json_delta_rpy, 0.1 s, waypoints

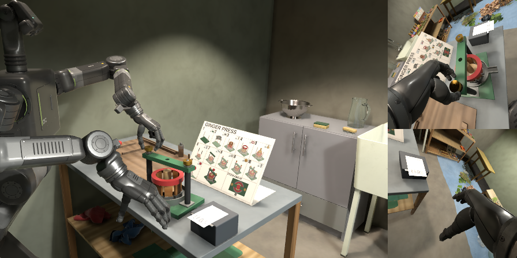R 401 -405 990, 0 0 -100, 99 -17 0, 96, tips 15 -12 123, 21 106 124, 4 106 125, -13 107 122, -28 104 102. L 418 86 1009, 0 0 -100, -95 31 0, 39, tips 16 -18 124, 24 -72 125, 6 -73 125, -10 -41 65, -22 -39 59. Base. Camera 435 -1117 1434, 13 95 -28, 99 -13 1

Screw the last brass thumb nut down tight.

{"right": {"position": {"x": -0.8, "y": 1.3, "z": 0.8}, "rotation": {"roll": -0.1, "pitch": 0.0, "yaw": 0.0}, "thumb": {"thumb_x": -0.1, "thumb_y": 0.0, "thumb_z": 0.0}}, "left": {"position": {"x": 21.6, "y": 12.4, "z": -0.1}, "rotation": {"roll": 0.0, "pitch": 0.0, "yaw": -0.1}, "grip": 0.27, "thumb": {"thumb_x": -1.0, "thumb_y": -3.0, "thumb_z": 0.0}, "index": {"index_x": 0.0, "index_y": -0.1, "index_z": 0.0}, "middle": {"middle_x": 0.0, "middle_y": 0.1, "middle_z": 0.0}, "ring": {"ring_x": 0.0, "ring_y": -0.1, "ring_z": 0.4}, "little": {"little_x": 0.3, "little_y": -0.1, "little_z": 0.1}}, "base": {"forward": -0.2, "left": -0.3, "turn_left": 0.0}}
